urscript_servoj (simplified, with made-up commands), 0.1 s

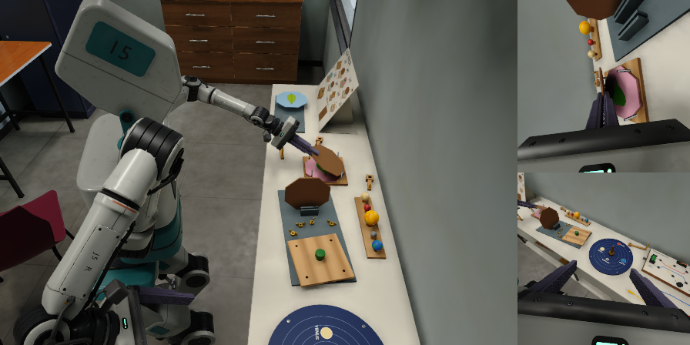R joints 158 8 67 122 55 102 -144, 184 -479 325, 73 18 -66, 21 -98 -2, 128. L joints 73 63 -88 95 -113 17 -66, 656 256 96, 77 -42 -49, -49 11 -87, 3. Torso joints 292. Base. Camera 249 -797 986, 13 74 -67, 98 -18 -1
right: servoj([2.7500, 0.1454, 1.1695, 2.1317, 0.9670, 1.7880, -2.5168])
right: rq_move(0)
left: servoj([1.2662, 1.0967, -1.5302, 1.6624, -1.9787, 0.3013, -1.1541])
left: rq_move(249)
set_torso([0.292])
set_base([0.000, 0.000, 0.0000])

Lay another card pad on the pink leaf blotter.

left: rq_move(175)
set_base([0.000, 0.000, 0.0003])
